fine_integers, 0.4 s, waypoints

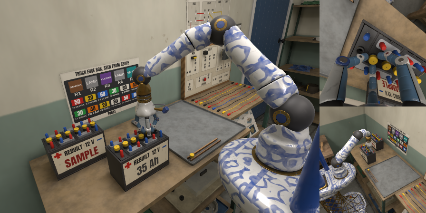R 511 206 180, -3 -1 -100, -1 100 -1, 26, tips 0 -20 146, 20 10 146, -17 10 145. Base. Camera -104 615 666, 71 -55 -45, -63 -77 -4
51122,20606,17967,106,-31073,183,2569,0,-2036,14563,1994,993,14612,-1729,985,14495,0,0,0

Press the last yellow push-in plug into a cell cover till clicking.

51080,20514,20801,99,-31367,-46,3120,0,-2420,14660,2067,1162,14611,-2029,1185,14595,-3,12,0
